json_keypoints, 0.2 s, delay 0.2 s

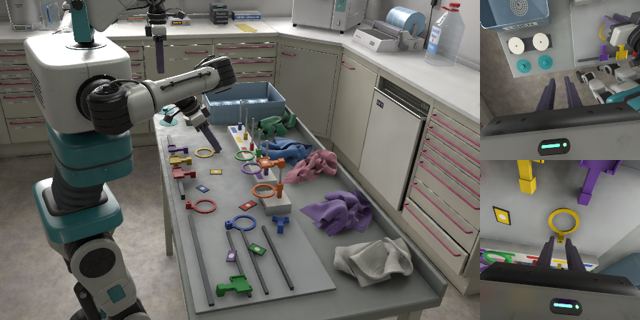R 484 53 36, 48 -14 -86, 27 96 0, 29. L 400 329 255, 0 0 -100, -31 -95 0, 24. Base. Camera -183 -1126 738, 48 73 -49, 85 -53 3
{"right": {"points": [426.2, 69.7, 139.4, 477.8, 29.9, 35.7, 490.9, 76.9, 35.7]}, "left": {"points": [399.4, 329.2, 374.9, 392.8, 308.4, 254.9, 406.5, 350.5, 255.0]}, "base": [0.0, 0.0, 0.000]}

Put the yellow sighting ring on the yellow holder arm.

{"right": {"points": [426.0, 70.1, 133.7, 477.7, 30.4, 30.1, 490.7, 77.3, 30.0]}, "base": [-0.2, 0.0, 0.000]}
